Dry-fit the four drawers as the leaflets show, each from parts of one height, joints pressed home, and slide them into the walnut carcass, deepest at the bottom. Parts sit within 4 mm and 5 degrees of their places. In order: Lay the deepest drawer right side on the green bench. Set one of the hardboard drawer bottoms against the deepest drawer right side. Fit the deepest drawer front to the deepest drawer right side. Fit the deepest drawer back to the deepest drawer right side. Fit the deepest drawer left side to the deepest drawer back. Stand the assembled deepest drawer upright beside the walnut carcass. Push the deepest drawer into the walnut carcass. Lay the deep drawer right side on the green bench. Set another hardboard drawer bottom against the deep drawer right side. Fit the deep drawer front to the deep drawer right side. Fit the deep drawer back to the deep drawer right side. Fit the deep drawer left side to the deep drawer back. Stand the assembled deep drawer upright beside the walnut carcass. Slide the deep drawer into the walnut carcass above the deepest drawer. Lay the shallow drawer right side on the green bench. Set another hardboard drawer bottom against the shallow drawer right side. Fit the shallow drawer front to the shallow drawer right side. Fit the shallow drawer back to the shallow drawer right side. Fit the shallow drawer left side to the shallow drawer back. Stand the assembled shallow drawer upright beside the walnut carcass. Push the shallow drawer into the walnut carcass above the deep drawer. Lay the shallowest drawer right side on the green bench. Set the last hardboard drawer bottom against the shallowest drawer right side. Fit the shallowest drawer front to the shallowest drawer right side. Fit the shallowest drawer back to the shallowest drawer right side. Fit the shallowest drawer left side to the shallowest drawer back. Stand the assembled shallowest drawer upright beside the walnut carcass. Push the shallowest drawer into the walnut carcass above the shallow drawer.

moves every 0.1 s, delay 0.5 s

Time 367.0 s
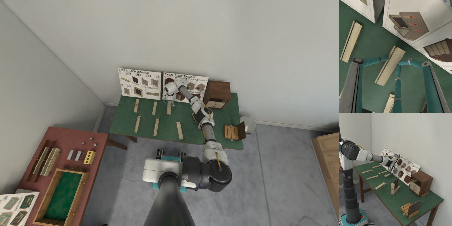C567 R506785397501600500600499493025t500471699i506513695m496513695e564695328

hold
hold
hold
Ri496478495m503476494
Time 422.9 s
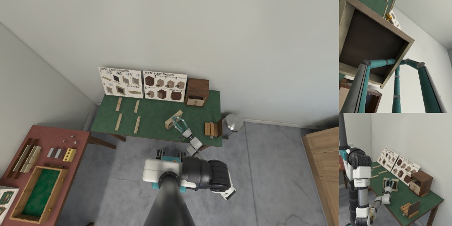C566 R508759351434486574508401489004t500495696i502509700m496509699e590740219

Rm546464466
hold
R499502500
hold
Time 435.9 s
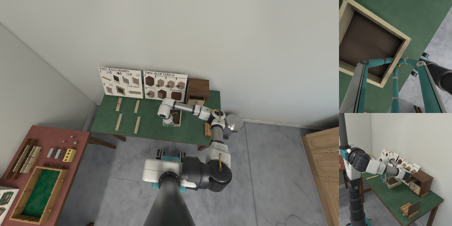C567 R509770339519598497488499401007t500487698i504505699m492505697e585693323

R561483508
R555485510
R546487513500500500500
R531491517i462460467m536477478
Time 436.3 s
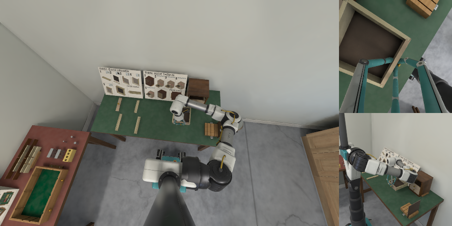C567 R530765341519598495488497401007t500486698i504504699m492505697e603686316

R517494519
R507497514
hold
R499498502
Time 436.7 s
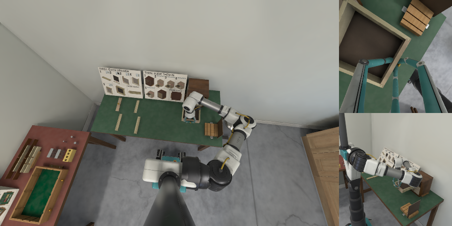C567 R550760345518598494487496401007t500486698i504504699m492505697e616681307

hold
Ri462460467m534477479
hold
hold
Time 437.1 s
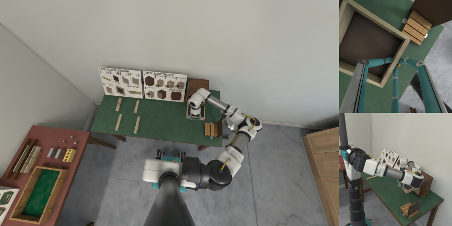C567 R557759350518598493487495401007t500486698i505504699m492504697e617679306

hold
R498498499501503500500
R498498500502506500500
R498498501
R499498503
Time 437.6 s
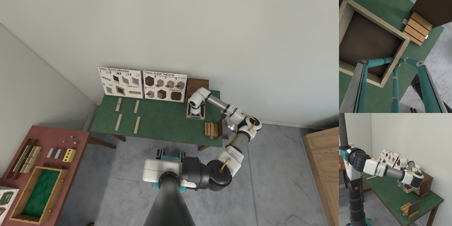C567 R557759351518598493487496401007t500486698i505504699m492504697e617679306

R499498504
R499498505
R499498505
R498498504m533477479
R497498503
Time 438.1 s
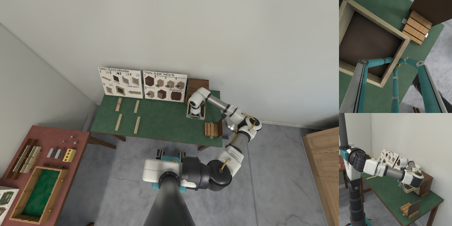C567 R557759351517598494482497402007t500486698i505504699m492504697e617679306

R497498503
hold
R498498502501499500500
R500498501501498500500
